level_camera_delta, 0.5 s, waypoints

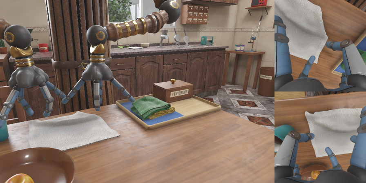R -388 300 681, 10 99 -3, 93 -10 -35, 62, tips 0 -41 179, 146 0 157, 0 41 179, -146 0 157. L -168 300 766, -3 100 -6, -12 6 99, 62, tips 0 41 179, 141 0 162, 0 -41 179, -146 0 157. Base. Camera 389, 0 30 95, 100 0 0

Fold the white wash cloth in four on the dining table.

R509504480502517502499t500501499i500500500m500500500r499500500 L495504486503473500501t500499500i505500495m500500500r500500500 B500500500
